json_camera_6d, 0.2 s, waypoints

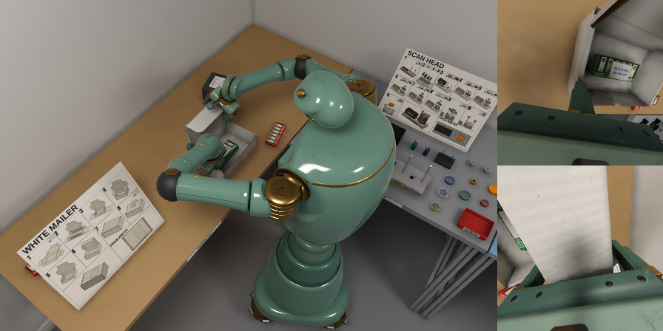R -130 -218 1739, -37 33 87, -74 -68 -6, 108. L -131 4 1671, 2 34 94, 55 -79 27, 0. Base. Camera 2301, 0 -59 -81
{"right": {"position": [-0.130, -0.218, 1.739], "rotation": [-0.570, 0.661, -0.489, -0.735, -0.675, -0.056], "gripper": 0.108}, "left": {"position": [-0.131, 0.004, 1.671], "rotation": [-0.832, -0.515, 0.205, 0.554, -0.787, 0.271], "gripper": 0.000}, "base": [0.000, 0.000, 0.000]}

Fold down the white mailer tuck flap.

{"right": {"position": [-0.135, -0.213, 1.752], "rotation": [-0.570, 0.660, -0.489, -0.715, -0.692, -0.101], "gripper": 0.108}, "left": {"position": [-0.131, 0.005, 1.674], "rotation": [-0.831, -0.515, 0.208, 0.555, -0.785, 0.274], "gripper": 0.000}, "base": [0.000, 0.000, 0.000]}
